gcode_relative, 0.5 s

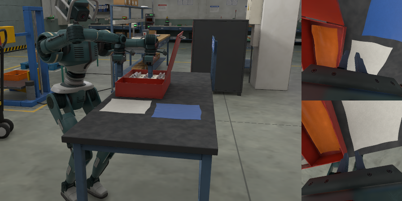R 354 64 158, 0 0 -100, 50 -87 0, 20. L 513 158 158, 0 0 -100, 49 -87 0, 20. Base. Camera 1626 -1142 503, -62 73 -28, 76 65 1

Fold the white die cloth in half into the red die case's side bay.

M100 (base) 38.6 -63.7 -0.2
